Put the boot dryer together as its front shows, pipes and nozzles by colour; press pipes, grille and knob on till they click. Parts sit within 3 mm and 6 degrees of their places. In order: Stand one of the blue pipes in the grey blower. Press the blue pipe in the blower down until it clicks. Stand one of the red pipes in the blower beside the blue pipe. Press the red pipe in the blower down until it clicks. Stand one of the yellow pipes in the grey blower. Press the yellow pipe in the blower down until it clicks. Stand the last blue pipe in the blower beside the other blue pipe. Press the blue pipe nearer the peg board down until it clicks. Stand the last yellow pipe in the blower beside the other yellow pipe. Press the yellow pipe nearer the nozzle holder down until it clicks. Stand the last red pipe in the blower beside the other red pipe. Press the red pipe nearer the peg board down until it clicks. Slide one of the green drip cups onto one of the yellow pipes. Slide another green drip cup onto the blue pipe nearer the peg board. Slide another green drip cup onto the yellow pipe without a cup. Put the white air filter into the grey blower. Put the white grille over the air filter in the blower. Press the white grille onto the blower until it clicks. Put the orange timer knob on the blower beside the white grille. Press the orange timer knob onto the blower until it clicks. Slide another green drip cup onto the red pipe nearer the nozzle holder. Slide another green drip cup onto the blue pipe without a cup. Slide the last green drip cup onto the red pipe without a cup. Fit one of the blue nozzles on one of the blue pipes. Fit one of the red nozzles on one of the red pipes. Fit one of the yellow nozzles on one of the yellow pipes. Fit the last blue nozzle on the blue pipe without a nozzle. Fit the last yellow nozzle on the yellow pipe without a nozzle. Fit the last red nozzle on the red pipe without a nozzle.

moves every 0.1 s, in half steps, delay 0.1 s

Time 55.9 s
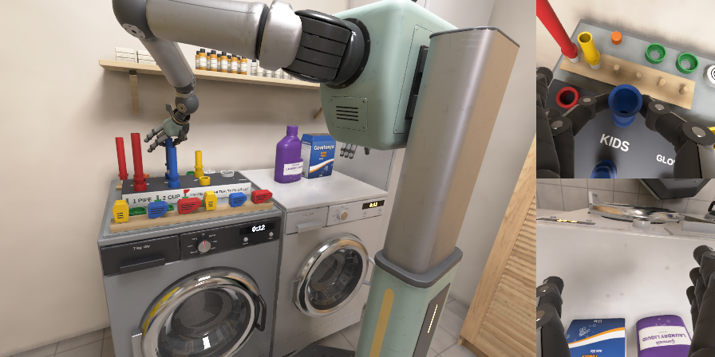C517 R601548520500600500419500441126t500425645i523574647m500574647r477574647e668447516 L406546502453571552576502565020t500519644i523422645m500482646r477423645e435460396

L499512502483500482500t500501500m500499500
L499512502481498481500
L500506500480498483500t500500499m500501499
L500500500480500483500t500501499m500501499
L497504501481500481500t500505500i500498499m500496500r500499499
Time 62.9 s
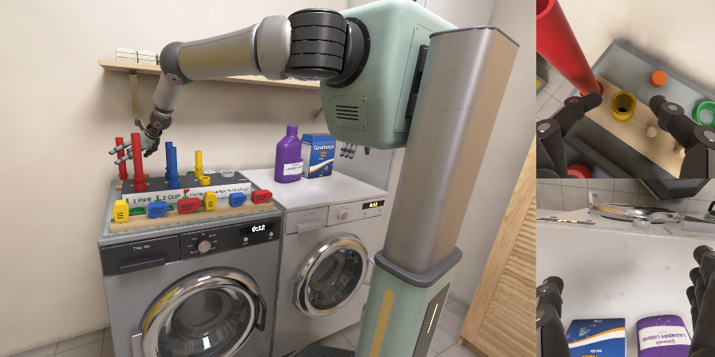C517 R601548520500600500419500441126t500425645i523574647m500574647r477574647e668447516 L369564515441571539556501583048t500534645i523398629m500468646r477399631e444481425

L499526497t500495500
L499526494503500499500t500495500m500505500r500498498
L500522496t500495500m500505500
L500518496t500495500
L502514497t500495500m500504500
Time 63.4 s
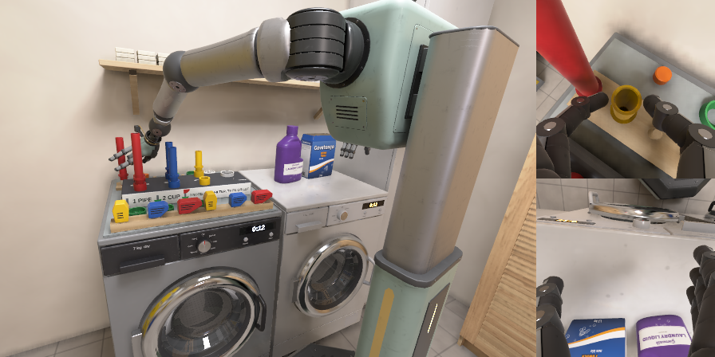C517 R601548520500600500419500441126t500425645i523574647m500574647r477574647e668447516 L368570514442571540556499583034t500527645i523398629m500475646r477400631e446485427

L501508498t500495500m500504500
Lt500495500m500504500
L502500497t500495500m500504500
Lt500499500m500501500
Lt500489496i500503502m500518494r500499499
Lt500478490i500506505m500534483r500502502
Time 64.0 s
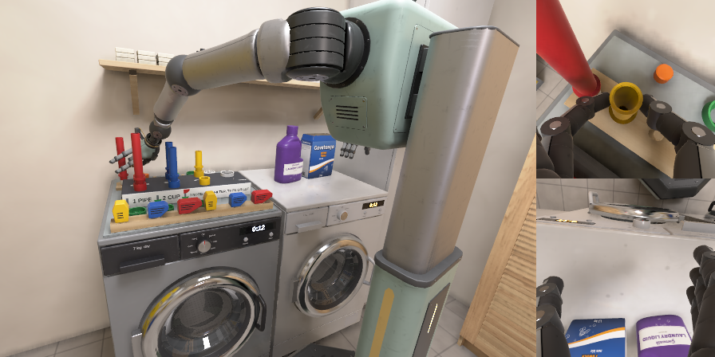C517 R601548520500600500419500441126t500425645i523574647m500574647r477574647e668447516 L368572515441571540556499583025t500521645i523398629m500479647r477400631e447487428

Lt500470484i500506505m500543473r500505504
L502496497i500506505m500541475r500507505
L502490497t500471485i500506505m500542474r500507505
L502482497i500507505r500507505
L502472497t500472486i500507504r500507504
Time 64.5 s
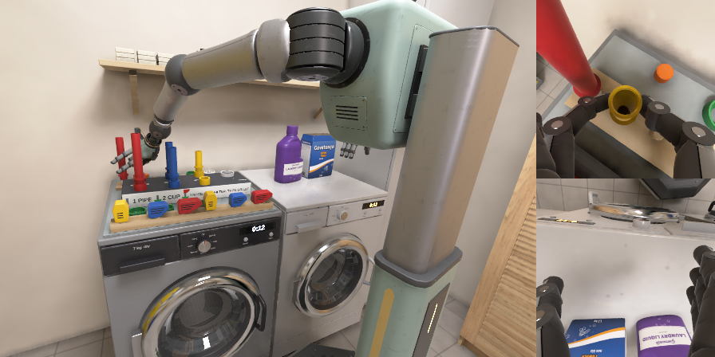C517 R601548520500600500419500441126t500425645i523574647m500574647r477574647e668447516 L368572514442571540556500583019t500519644i523406636m500482646r477407637e446487427

L501464498i500507504r500506504
L501456498i500507504r500504503
L504450493i500507504r500505502
L510442487498500499500i500507504r500501500
L518432478
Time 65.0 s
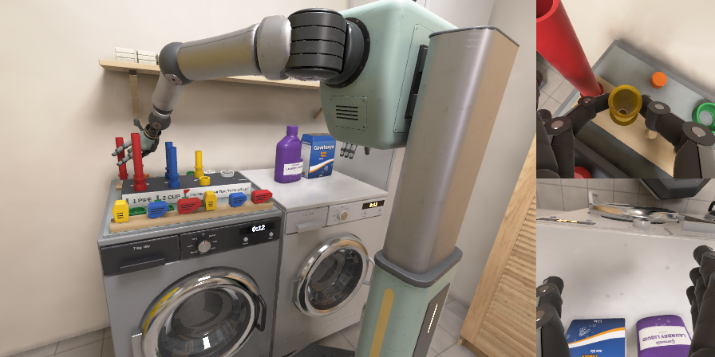C517 R601548520500600500419500441126t500425645i523574647m500574647r477574647e668447516 L368562514441570540556499583019t500519644i523416642m500482646r477415643e444480424

L528418470499500497500i500504502r500503501
L536414466
L543412465499500497500
L548416464498500496500r500504502
L553418465498500496500
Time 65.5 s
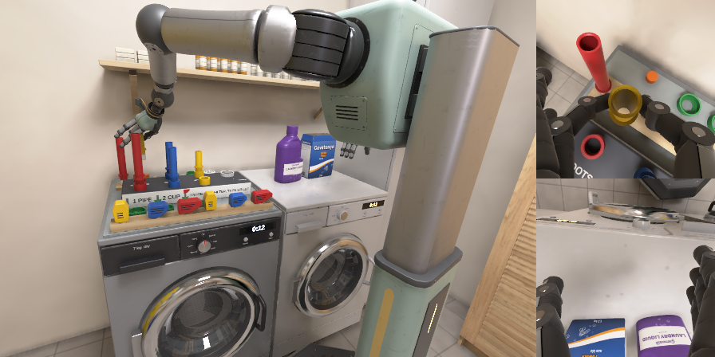C517 R601548520500600500419500441126t500425645i523574647m500574647r477574647e668447516 L378539506443572539556499583019t500519644i523422645m500482646r477420644e438461407

L559426466498500496500
L566430466498498496500
L575442467
L585452470497498498500
L592470470495498497500e509468496
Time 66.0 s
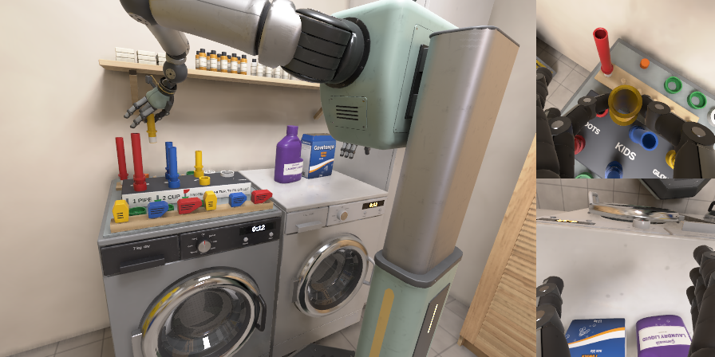C517 R601548520500600500419500441126t500425645i523574647m500574647r477574647e668447516 L393522498444573538556499583019t500519644i523422645m500482646r477422645e437452398

L597488473497498498500
L594512474
L589536475499498502500
L579558476
L565574479502500501500
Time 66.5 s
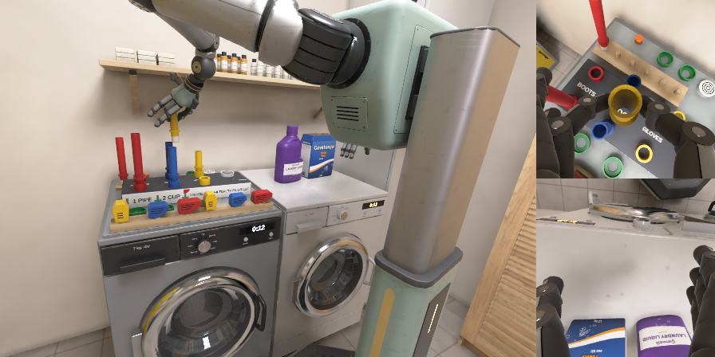C517 R601548520500600500419500441126t500425645i523574647m500574647r477574647e668447516 L418521491443574536555501584019t500519644i523422645m500482646r477422645e438448397

L552580481503502502500
L540580480503502502500
L531570484503502502500e498530522
L523562486503502502500e499528521
L515546491
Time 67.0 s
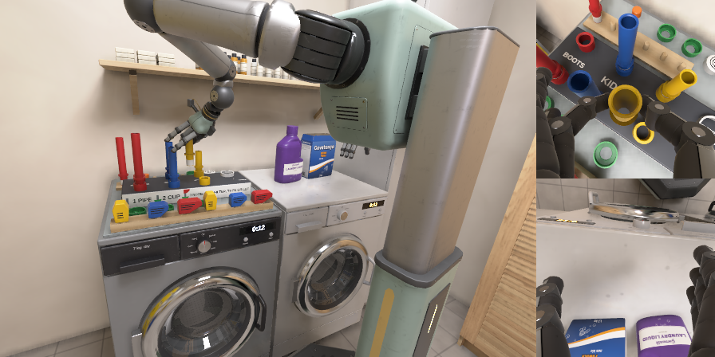C517 R601548520500600500419500441126t500425645i523574647m500574647r477574647e668447516 L431544486442572539556500583019t500519644i523422645m500482646r477422645e437458404

L510534492502502501500
L506518494
hold
hold
hold
